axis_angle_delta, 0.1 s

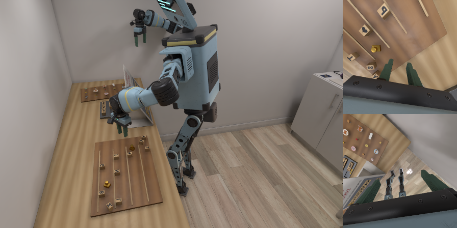R 481 -184 356, 0 0 -100, 0 -100 0, 110. L 193 537 76, 0 1 -100, 97 -24 0, 36. Base. Camera -423 1307 849, 32 -77 -56, -92 -40 2

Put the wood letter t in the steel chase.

right position: 0.0 0.0 0.0; rotation: -0.60 -0.80 -0.03 0.1
left position: -6.4 0.1 -0.1; rotation: -0.01 0.00 1.00 19.6
base: 0.0 0.0 0.0
